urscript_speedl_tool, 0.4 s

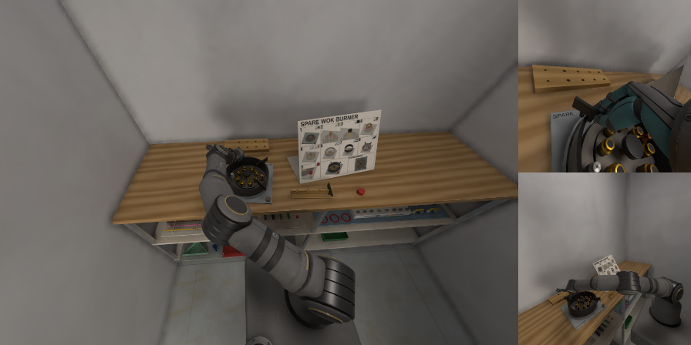R -110 601 591, -16 94 31, 76 -8 65, 0, tips 13 32 104, 21 44 105, 4 44 105. Base. Camera 693, 0 76 65, 100 0 0

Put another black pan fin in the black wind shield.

speedl(in_tool([-0.008, -0.002, 0.016, 0.00, 0.00, 0.00]), a=5)
rq_move(255)
set_thumb([-0.003, 0.002, -0.002])
set_index([0.000, 0.000, 0.000])
set_middle([0.000, 0.000, 0.000])
set_base([0.000, 0.000, 0.000])
